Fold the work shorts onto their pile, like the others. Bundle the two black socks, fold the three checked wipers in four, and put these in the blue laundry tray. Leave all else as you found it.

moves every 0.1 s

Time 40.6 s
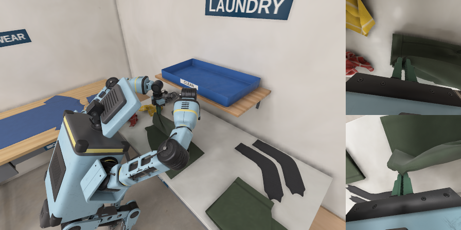C536 R524655431506600505439499579003e500624358 L469681508496600497561500421009e395627520

R526486521511500487500e502504505 L515493511509500489500e494499503
R526488522511500487500e502505505 L515493512509500488500e494501505
R527488522511500486500e504507506 L515493512509500488500e494502505
R527490523511500486500e505509507 L515494512509500489500e496502504
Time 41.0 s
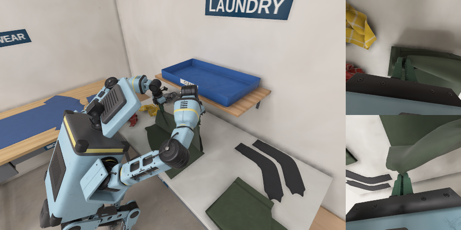C536 R536650441526595520439500579003e501626361 L475678514514599510561500421009e393627522

R529493524511500487500e506512507 L515496513510500489500e496504505
R524495519509500490500e504509506 L513496510508500490500e498504505
R512497509504500494500 L507498505e498504503
R502498502
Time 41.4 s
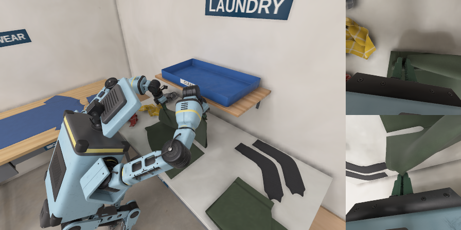C536 R544648447537588529438500579003e503629363 L480677517524595518561500421009e391629523

hold
hold
hold
hold
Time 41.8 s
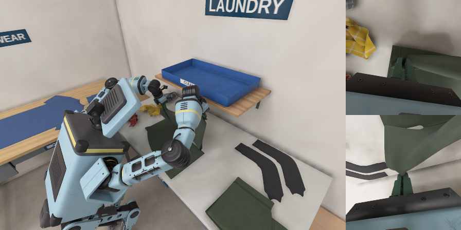C536 R544648447537588529439500579003e503629363 L480676517524595518561500421009e391629523

R500500499
hold
hold
hold
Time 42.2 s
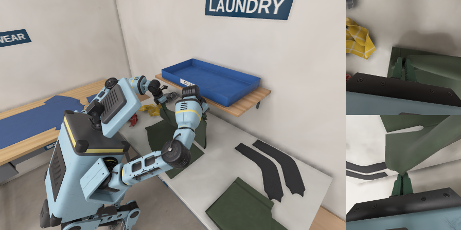C536 R544648447537588529439500579003e503629363 L480676517524595518561500421009e391629523

R491514491496500506500 L492501494497500505500
R482527483491501512500 L485503488493500509500
R479529481488500514500 L484504487492500510500
R478525482488500515500 L485504489492500510500
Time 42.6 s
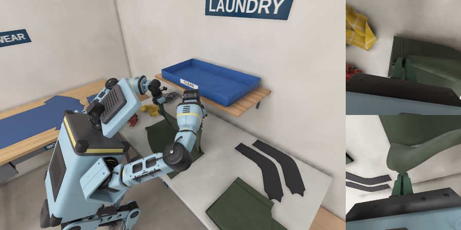C536 R536659440521596517439500579003e504632362 L474678513512599509561500421009e392630523

R478521482488500515500 L486504489493500510500
R479519481488500514500 L487504489493500510500
R479516481488500514500 L488504490493500509500
R479514482488500515500 L489505492493500508500e504502499
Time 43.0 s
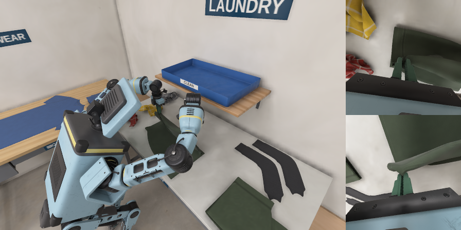C536 R526666432499600500439500579003e505635362 L468680508498600499561500421009e394632523

R479511483488500515500 L490505493493500508500
R481507484489500513500 L492505493494500508500
R489503490493500508500 L495504496496500506500
L498501499
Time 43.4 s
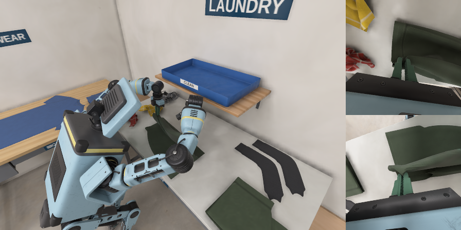C536 R520669427484598488439500580003e506637364 L466682506489599492561500421009e396634523

hold
hold
hold
hold
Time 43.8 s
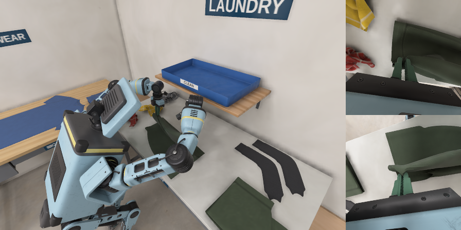C536 R520669427484598487439500580003e506637364 L465682506489599492561500421009e396634523

hold
hold
hold
hold
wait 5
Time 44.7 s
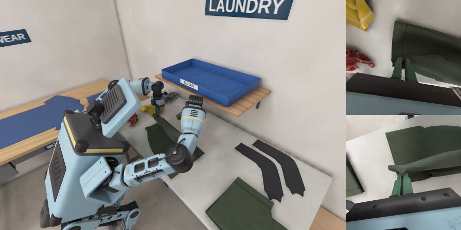C536 R520669427484598487439500580003e506637364 L466682506489599492561500421009e396634523

R493506495496500506500e499497501 L496503497497500503500
R486511489491500512500e498494503 L493506493494500507500
R485514487489500513500e497492503 L491508492493500509500
R485514487489499513500e497493504 L491509493493500509500
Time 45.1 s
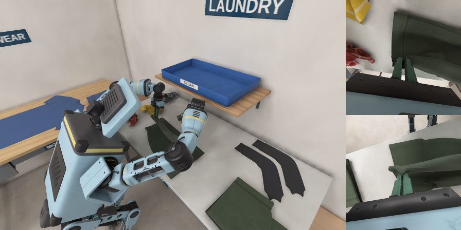C536 R514674423468592476439500579003e505635365 L462684503479596484561500421009e398636522

R485515486490500513500e497493503 L491510493492500509500
R485516486490500513500e497494503 L491510493492500509500
R485517487490500512500e499498505 L491510493492500510500
R484517487491500512500e501502503 L491510493492500511500
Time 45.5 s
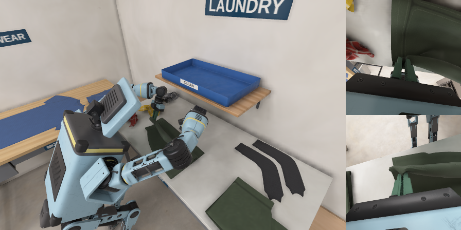C536 R507681417452579463439500579003e504633366 L458689500465590473561500421009e401641522

R484519486491500511500e503507500 L491511493491500512500
R485522485492500510500e505511500 L491512493490500513500
R485523486492500510500 L491513493489500513500
R484524486492500510500 L490514493489500513500e510515496
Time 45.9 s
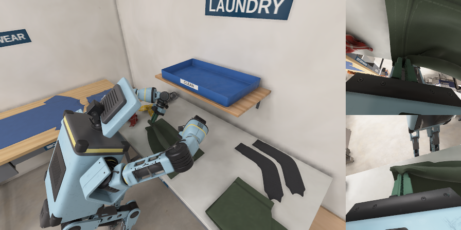C536 R500691411440566454439500579003e506637366 L454694497449576460561500421009e405649521

R485527487493500509500 L490516493490500512500e509508494
R485529487493500508500 L491518493492500511500e509504492
R485531487493500508500 L491520494493500510500e509504492
R486531488494500507500 L492520495493500509500e510505491
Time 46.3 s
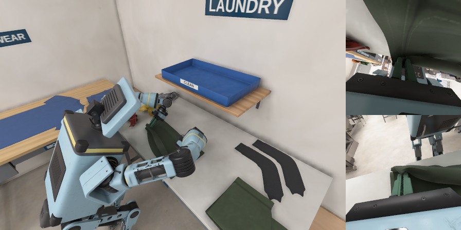C536 R494702406433554449439500579003e508645365 L451702495438563452561500421009e409652518

R492519492497500504500 L495513497495500505500e507503494
R497506497 Le502500498
R499500500500500500500
hold
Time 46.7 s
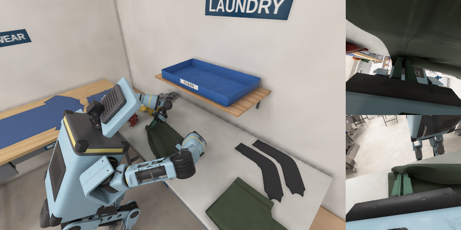C536 R491707404431550447439500579003e509648365 L449705494436558450561499421009e411652516

hold
hold
R503486503504500495500 L502494501504500496500e495494504
R506472506509500489500 L504487502507500492500e489487507
R508466507511500487500 L504484503508500490500e488481506
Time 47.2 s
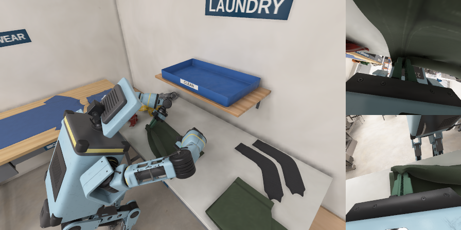C536 R493701405436559451439500579003e508643363 L450702495439564453561500421009e409650518

R509467508510500487500 L505485504508500490500e490481504
R510469510510500488500 L506486505508500490500e489480503
R511470510510500488500 L507487505508500490500
R511471510510500488500 L507487505508500490500
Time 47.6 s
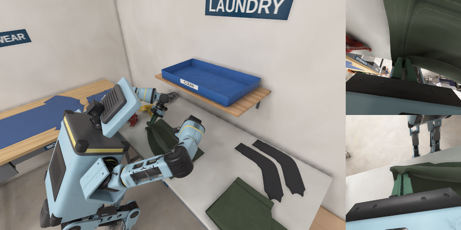C536 R497689409447575460439499579003e504633357 L453697496449576460561500421009e404641519

R511472511510500487500e496491492 L507488505509500490500
R512474512510500487500 L507488506509500490500
R514476512510500488500 L508489506508500490500
R514477512510500487500 L508490507508500490500
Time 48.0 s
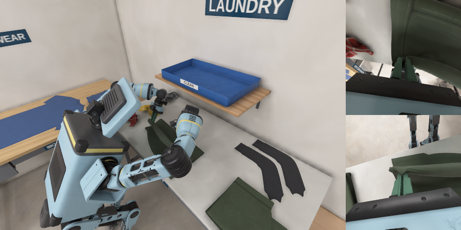C536 R503675415465590474439499579003e502629355 L456691499463589472561500421009e400634519

R514480512510499487500 L508491507508500490500
R515482513510499487500 L509491507508500490500e492494503
R516483514510500488500e499498497 L510492507508500490500e491496503
R516484514510500488500e500500498 L510493508509500489500e490492503
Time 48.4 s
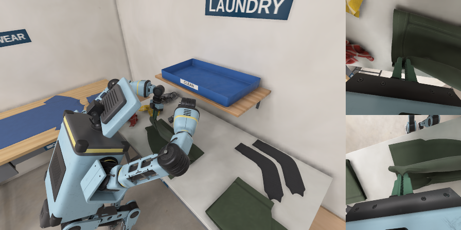C536 R510667420484598488439500579003e500626353 L460687502478596483561500421009e396630520

R517486514510500488500e501501498 L510493508510500487500e488493504
R517486514509500489500e501502500 L510493508510500487500e489498506
R518486515509500489500e501502501 L512493509510500487500e490502507
R519486517509500488500e501502502 L513494510510500487500e492502506
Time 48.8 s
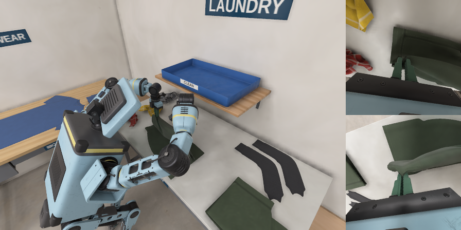C536 R518661427502600502439500579003e501626353 L465684505497600498561500421009e392629523

R520487517509500488500e502504503 L513494511510500487500e492500505
R521487517510500489500e502503503 L513493511510500488500e493500505
R522488518510500489500e502504503 L514493511510500488500e495502505
R522489519509500488500e504507505 L515495511510500487500e494502504
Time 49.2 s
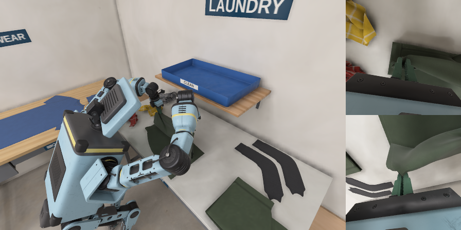C536 R528655434520597516439500579003e502628355 L471681510516598513561500421009e389629525

R523490519509500488500e505510506 L515495512510500487500e493500503
R524490520510500489500e505510506 L515495512510500487500e495503504
R524492520510500489500 L515495512511500487500e496507506
R524494520509500488500 L515496513511500487500
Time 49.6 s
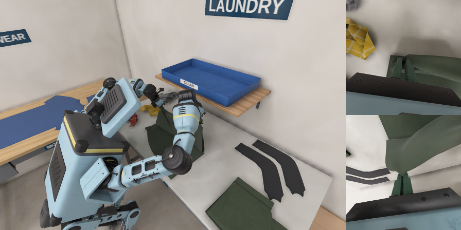C536 R538651443536589528439499579003e504631357 L478679515535590528561500421009e387631527

R523495519509500489500 L515496513509500488500
R514497512506500493500 L509498507506500493500
L503499502
R500500500
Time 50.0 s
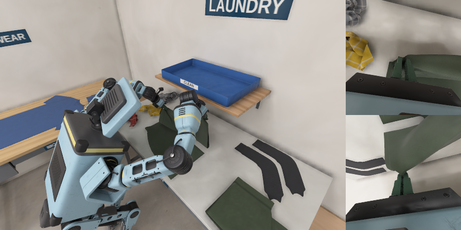C536 R545650448545582535439500579003e504632358 L482678519545582535561500421009e386631528

hold
R500501499 L499501500
R494511494 L495504496501500498500
R486525487500501500500 L489508491503501495500
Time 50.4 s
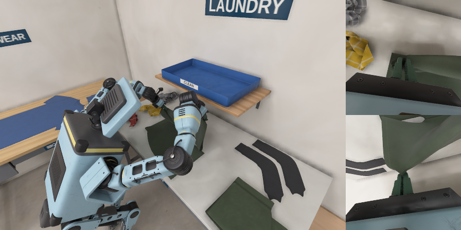C536 R544652447545582535439500579003e504633357 L481678518546581536561500421009e385632528

R482532483 L485510489504501494500
R481532482 L485512489504500495500
R480531481 L487513490503500496500
R479531481 L487513490503500497500
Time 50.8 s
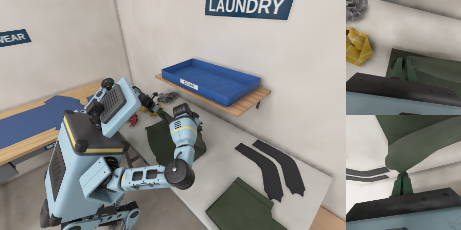C536 R535666439546582535439500579003e506640346 L475683513553575540561500421009e381633531

R479530482 L487514490503500497500e496501502
R479531482 L487515490503500497500
R480531482 L487515490502500497500
R480531482 L487516490502500498500
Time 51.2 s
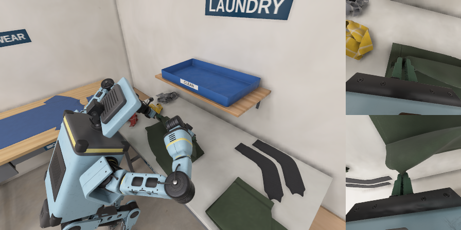C536 R527678432546581535439500579003e505646336 L470689510556571543561500420009e379635532

R480532482e496509482 L487517490502500498500
R480532482e496511484 L487517489502500498500
R481532483e497514484 L486517489502500498500
R482533483e496513488 L486518490502500498500
